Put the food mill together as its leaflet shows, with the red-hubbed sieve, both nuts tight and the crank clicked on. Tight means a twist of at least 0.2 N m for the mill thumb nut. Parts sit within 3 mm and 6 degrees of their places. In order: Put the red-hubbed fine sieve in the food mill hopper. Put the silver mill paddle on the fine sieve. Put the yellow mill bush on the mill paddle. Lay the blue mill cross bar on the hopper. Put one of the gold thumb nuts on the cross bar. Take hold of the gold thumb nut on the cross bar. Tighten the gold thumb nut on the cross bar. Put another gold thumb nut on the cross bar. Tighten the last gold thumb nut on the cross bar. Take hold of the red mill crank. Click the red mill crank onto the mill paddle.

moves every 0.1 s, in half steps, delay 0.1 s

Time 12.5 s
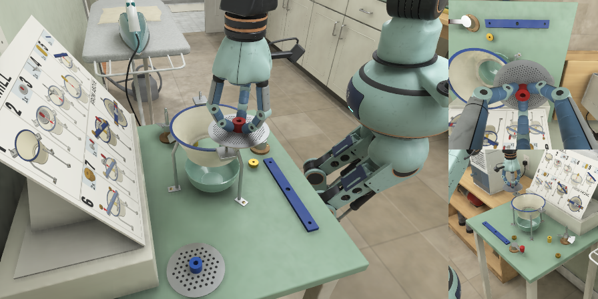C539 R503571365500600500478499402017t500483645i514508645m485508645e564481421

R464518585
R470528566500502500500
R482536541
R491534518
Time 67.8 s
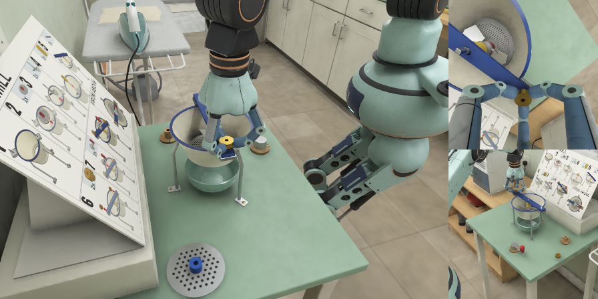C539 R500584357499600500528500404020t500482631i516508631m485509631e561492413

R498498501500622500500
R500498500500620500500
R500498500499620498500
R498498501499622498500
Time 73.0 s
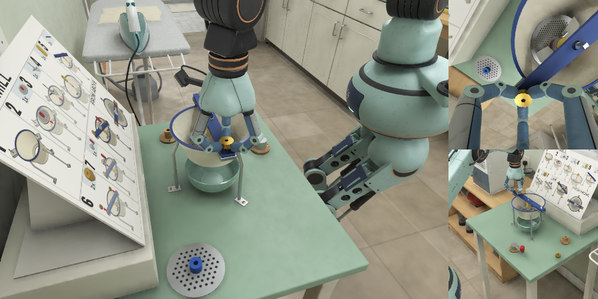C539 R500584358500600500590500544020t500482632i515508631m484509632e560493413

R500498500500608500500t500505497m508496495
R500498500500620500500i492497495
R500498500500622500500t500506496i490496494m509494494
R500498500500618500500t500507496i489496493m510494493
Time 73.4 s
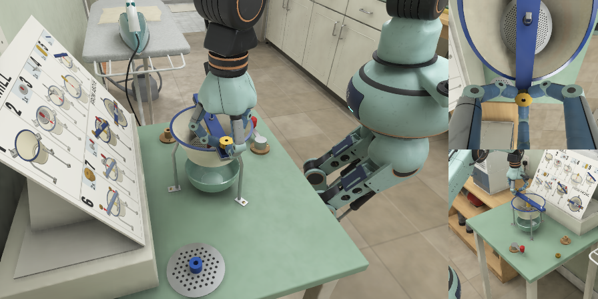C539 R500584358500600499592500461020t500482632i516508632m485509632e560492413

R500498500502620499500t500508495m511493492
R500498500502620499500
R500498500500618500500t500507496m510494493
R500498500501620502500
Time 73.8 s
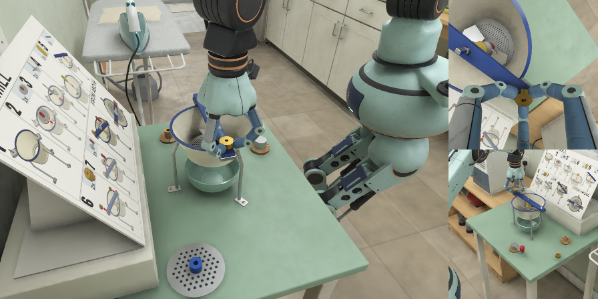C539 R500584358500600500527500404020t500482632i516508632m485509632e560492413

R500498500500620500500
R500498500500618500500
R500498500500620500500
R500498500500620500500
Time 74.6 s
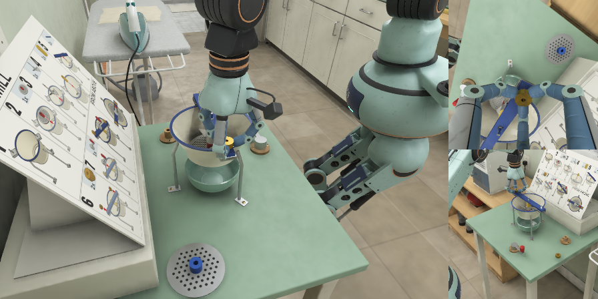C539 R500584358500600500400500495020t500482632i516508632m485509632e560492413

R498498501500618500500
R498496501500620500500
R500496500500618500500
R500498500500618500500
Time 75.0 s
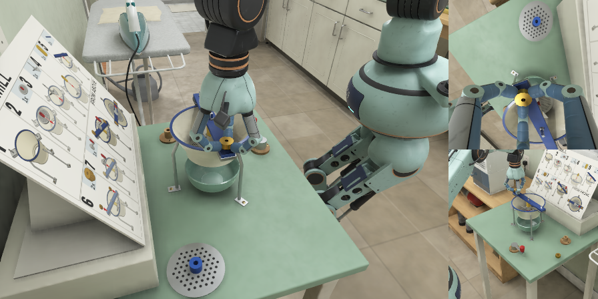C539 R500584358500600500433500575020t500482632i516508632m485508632e560492413

R500498500500620500500
R498496501500618500500
R498496501500620500500
R500498500500618500500
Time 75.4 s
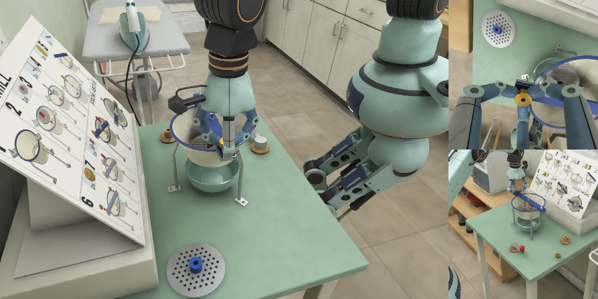C539 R500584357500600499517501599020t500482632i515508632m484508632e560492413

R500498500500594500500t500503498i495498497m505497497
R500496500502544499500t500499500i500499500m501500500
R500496500502484499500t500498500i502501500m498501500
R500498500500426500500t500496500i503502500m497502500
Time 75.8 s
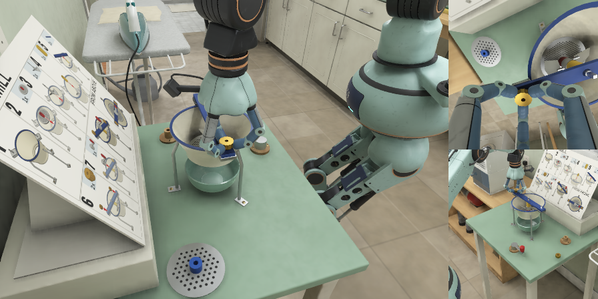C539 R500584358500600500549500587023t500480632i517509632m483509633e560493413

R500500500498392501500i503502499
R501502502500380500500
R501502502500380500500m499501499
R500500500500380500500i501501501m499501500
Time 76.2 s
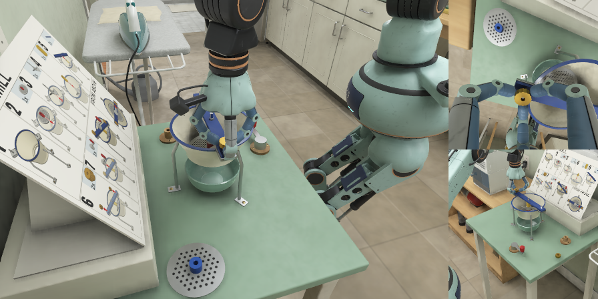C539 R500584358500600500467500595029t500477632i519510632m481511632e560492413

R500500500500380500500
R500500500499382498500
R500500500499380498500
R500500500500380500500
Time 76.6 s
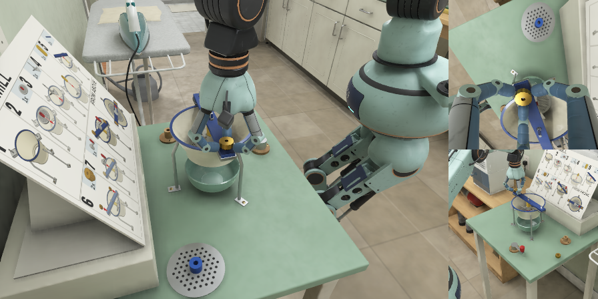C539 R500584358500600500406500534030t500477632i520511633m480511633e560492413

R500500500500380500500
R500500500500380500500
R500500500500378500500
R500500500500382500500
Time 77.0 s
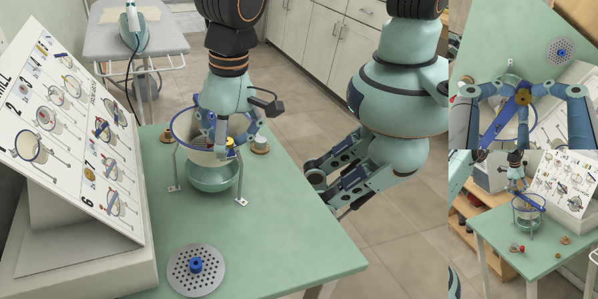C539 R500584358499600500415499447030t500477632i520511633m480512633e561492413

R500500500500382500500
R500500500500382500500
R500500500500380500500
R500500500500380500500
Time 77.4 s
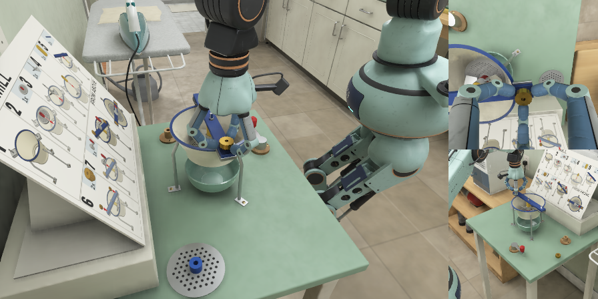C539 R500584358499600500488500401030t500477632i520511633m480512633e561492413

R500500500500380500500
R500500500500380500500
R500500500500380500500
R500500500500382500500
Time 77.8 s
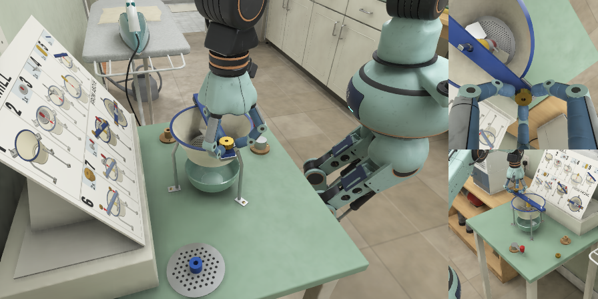C539 R500584358500600500570500429030t500477632i520511633m480512633e560492413

R500502500500382500500
R500502500500380500500
R500500500500380500500t500505500i496498500m504497500
R500500500500380500500
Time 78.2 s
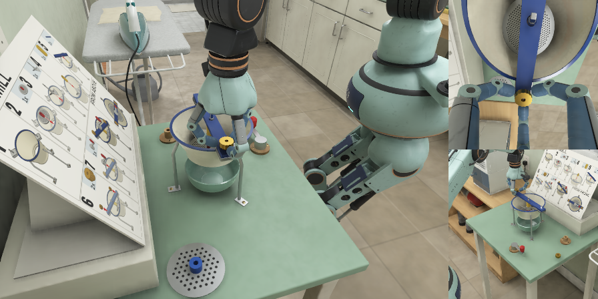C539 R500584358500600500599500511029t500478632i519511633m481511633e560493413

R500500500500408500500i496498500m504498500
R500500500500456500500t500501499i497498498m503498498
R500500500500488500500t500504497i492495494m509496494
Rt500505496m510496493
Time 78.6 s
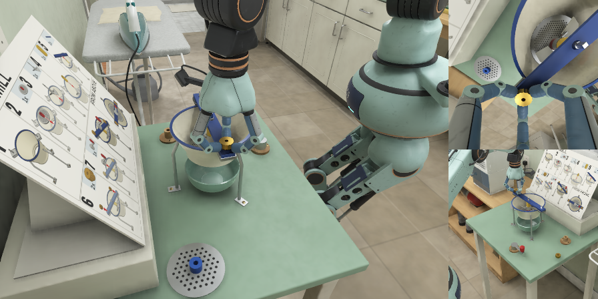C539 R500584358500600500586500551022t500481632i516510632m483508632e560493413

Rt500505497m509497494
R498498501500528500500t500504498m508497495
R498498501500576500500
R498498501500608500500t500504498i492496495m508496495
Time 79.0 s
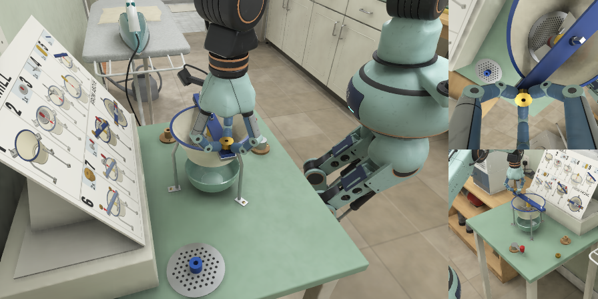C539 R500584357500600500596500527020t500482631i516509631m484509632e560493413

R499498503500618500500t500505497i491495494m510495494
R501498502500620500500t500506496i489494493m511494493
R500498500500620500500t500507496m511494492
R501498502500620500500
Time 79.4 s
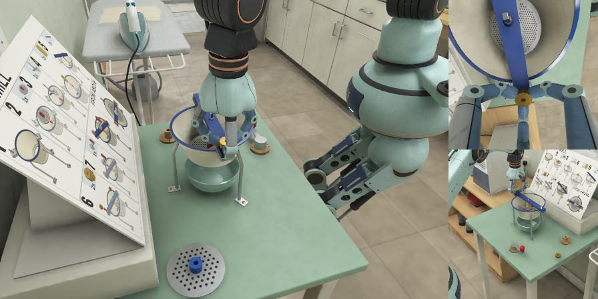C539 R500584357500600500581500442020t500482631i516508631m485509631e560493413

R501498502500620500500
R501498502500618500500
R501496502500616500500
R500496500500620500500
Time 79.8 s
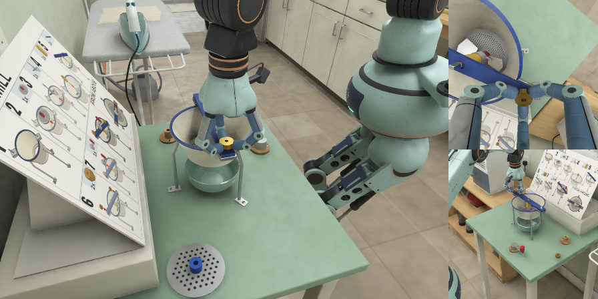C539 R500584358499600500506500400019t500483631i516508631m485509631e560492413

R500498500500620500500
R500496500500620500500
R500496500500618500500
R500498500500618500500
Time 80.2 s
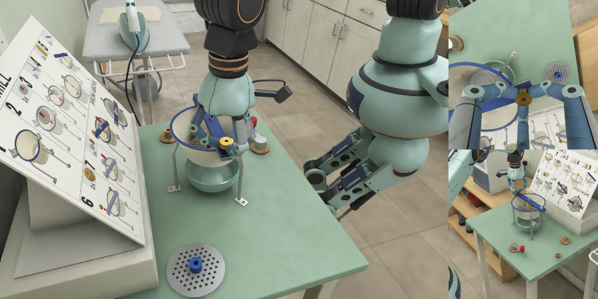C539 R500584358500600500426500433019t500483631i516508631m485508631e560493413

R502498499500622500500
R500496500500622500500i488495492m510495493
R500496500500618500500
R499496498500618500500
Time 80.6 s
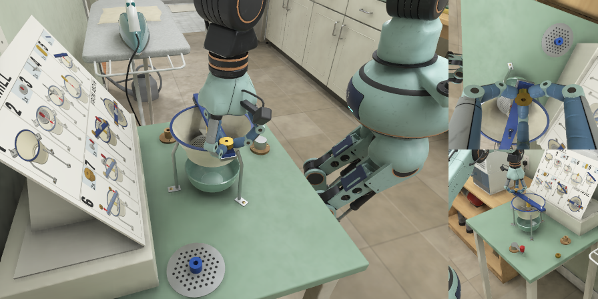C539 R500584358500600500401500517020t500483631i516508631m485508631e560493413

R499496498500620500500
R500496500501620502500
R500496500501620502500
R497496499500620500500
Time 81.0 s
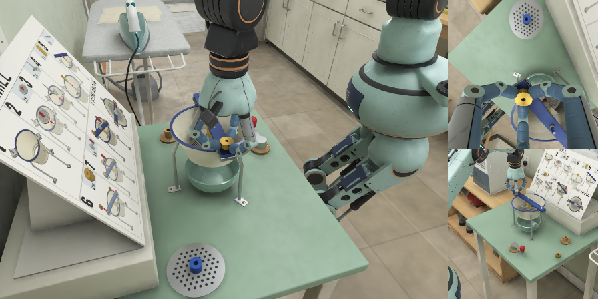C539 R500584358499600500453500588019t500483631i516509631m485508631e561492413

R498496501500618500500
R498496501500618500500
R498496501500620500500
R498496501500594500500t500503498i494497497m506497497
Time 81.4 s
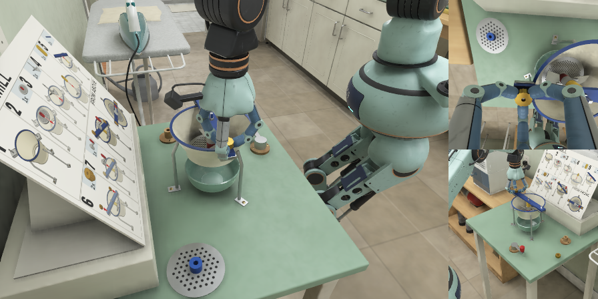C539 R500584357500600499538501592020t500483631i516509631m484508631e560492413

R498496501500544500500t500499500i499500500m501500500
R498496501500484500500t500498500i502501500m498501500
R498498501500426500500t500496500i503502499m497502499
R500500500500392500500i503501499
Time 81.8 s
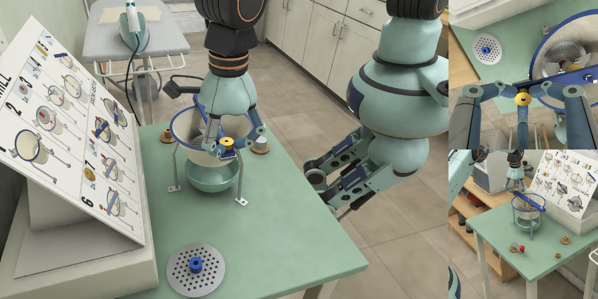C539 R500584358500600499533501595025t500480631i517510632m482510632e560492413

R501502502500384500500
R501502502500382500500m499501500
R500500500500380500500t500499501i501501501m499501501
R502500499500380500500
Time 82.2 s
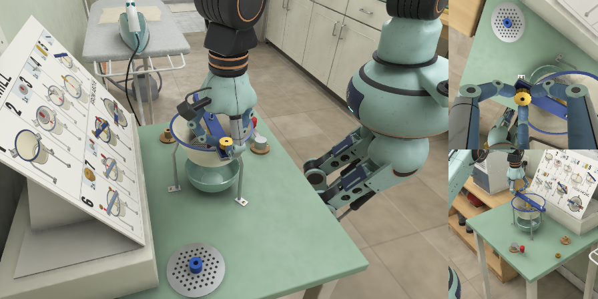C539 R500584358500600500448500585029t500478632i519511631m480511632e560492413

R502500499500380500500t500499501i501501501
R500500500500380500500
R498500501500384500500
R500502500500382500500
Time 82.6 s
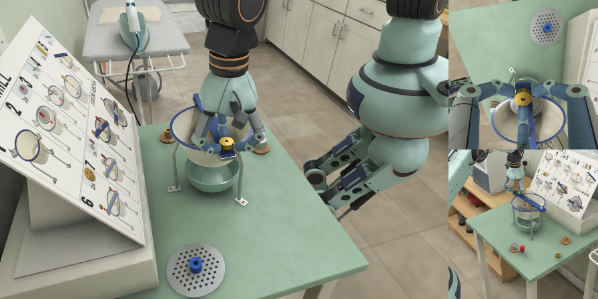C539 R500584358499600500401499513030t500477633i520511632m480511632e560492413

R500500500500382500500
R500500500500384500500
R500500500500384500500
R500500500500382500500
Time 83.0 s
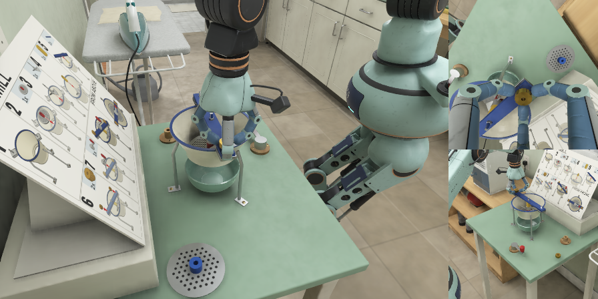C539 R500584358499600500427499432030t500477633i520511632m480511632e560492413

R500500500500380500500
R500500500500380500500
R500500500500382500500
R500500500500382500500
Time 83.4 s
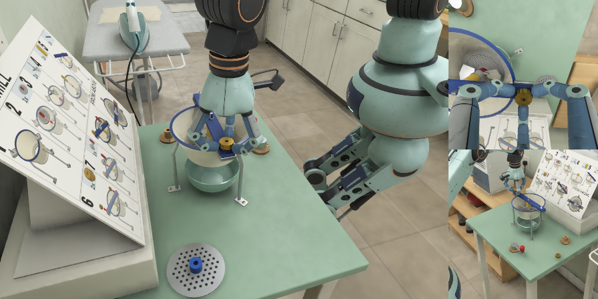C539 R500584358499600499508499400030t500477633i520511632m480511632e560492413

R500500500500382500500
R500500500500384500500
R500500500500384500500
R500500500500382500500
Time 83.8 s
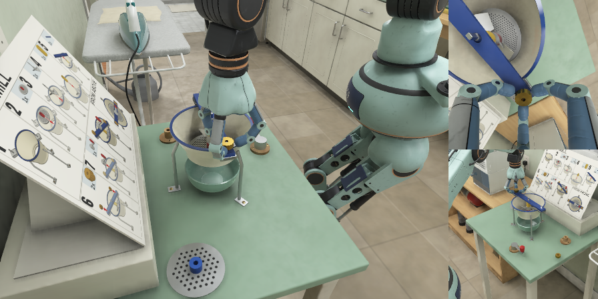C539 R500584358500600499582500443030t500477633i520511632m480511632e560492413

R500500500500382500500
R500500500500380500500t500505500i496498500m504498500
R500500500500380500500
R500500500500408500500t500505500i496498500m504498500
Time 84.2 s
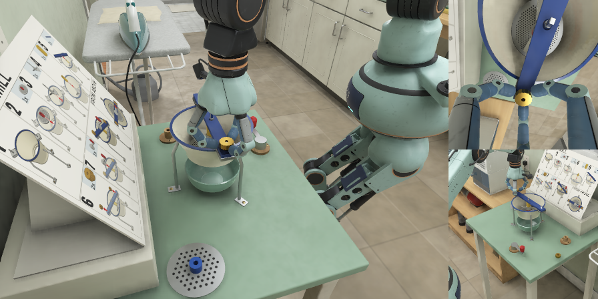C539 R500584358500600500596500528025t500480633i518510632m482510633e560493413

R500500500500454500500t500500499i499499499m502499499
Rt500503497i495496496m506496496
Rt500507495i490493492m511494492
R500500500t500508495i489493492m512493492
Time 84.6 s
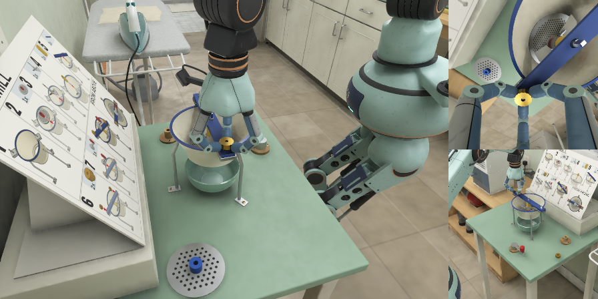C539 R500584358500600500588500547021t500482631i516509631m484509632e560493413

R500498500498522501500t500513492i483490486m517490486
R500498500500562500500t500517488i477487479m523487479
R500498500500590500500t500518487i477487479
R498498501500596500500m522486479
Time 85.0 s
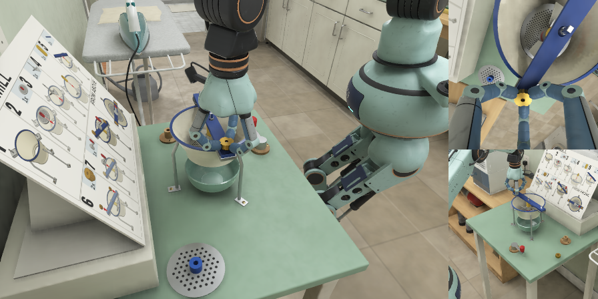C539 R500584358500600500600500508018t500483631i515509630m487510630e560492413

R498496501500596500500m521485480
R498496501500600500500i478486480
R500496500500600500500
R498496501502598499500
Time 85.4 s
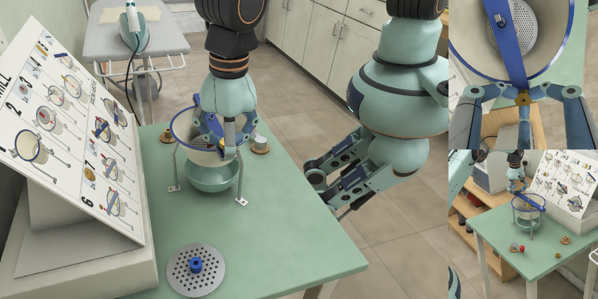C539 R500584357500600499580500440018t500483631i514509630m487510630e560492413

R498496501502600499500
R498496501500600500500
R498496501500598500500
R499496503500598500500
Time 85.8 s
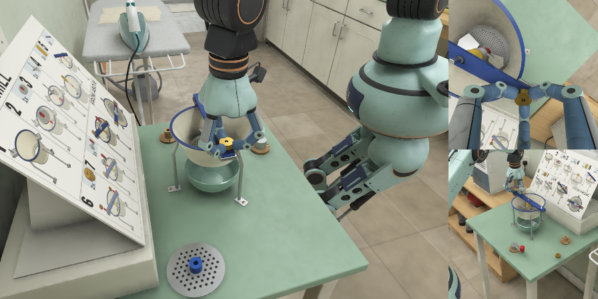C539 R500584357500600500517500401018t500483631i515509630m487510630e560493413

R501496502500598500500
R501496502500598500500m520484480
R501496502500600500500
R500496500500598500500
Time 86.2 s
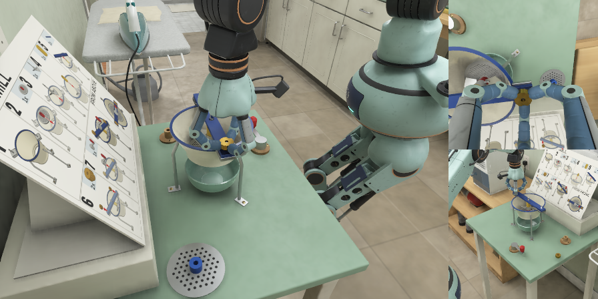C539 R500584357500600500446500416018t500483631i515509630m487510630e560493413

R500496500500598500500
R501496502500598500500
R501496502500588500500
R500496500500574500500m519483480
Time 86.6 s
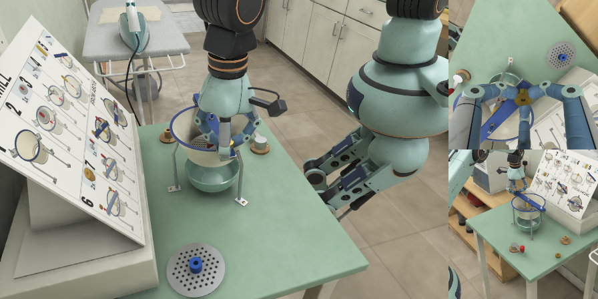C539 R500584358500600500404500471018t500483631i516507630m488511630e560493413

R500496500498562501500
R502496499499558503500i476489480m517481481
R502496499501548502500
R501496497500532500500
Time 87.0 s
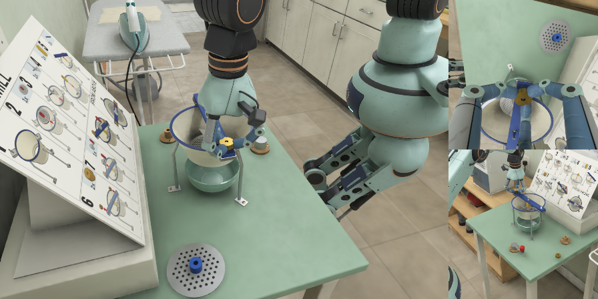C539 R500584358500600500401500513018t500483631i517505630m489511630e560493413

R501496497500522500500i475491480m515480481
R501496497500520500500
R501496497500520500500
R500500500500498500500i474492480m515478481
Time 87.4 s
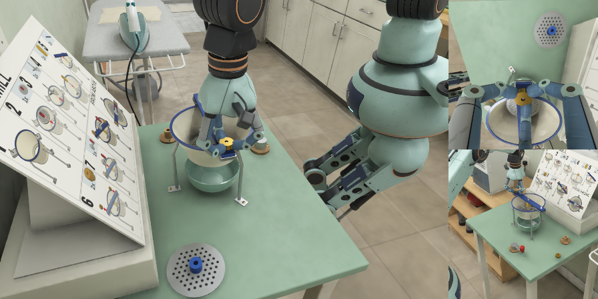C539 R500584358500600500404500527018t500483631i517505630m489512630e560493413

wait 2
Rt500518486i474493480m514478481
hold
Rt500516488i477493483m516482482
Rt500507495i490496494m506491494
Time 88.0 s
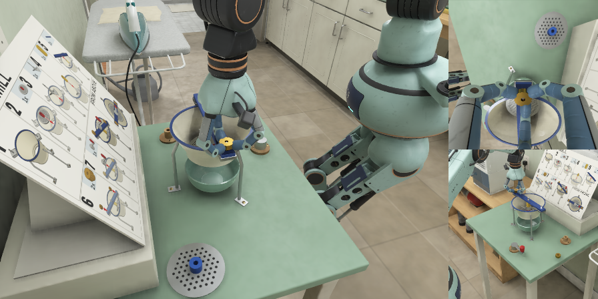C539 R500584358500600500402500522018t500482631i516507630m489511630e560493413

Rt500499500i501499500m500500501
Rt500498500i502500500m498501500
R502498499t500500499i500499500m500500499
R500482500t500499499i501501499m498500499
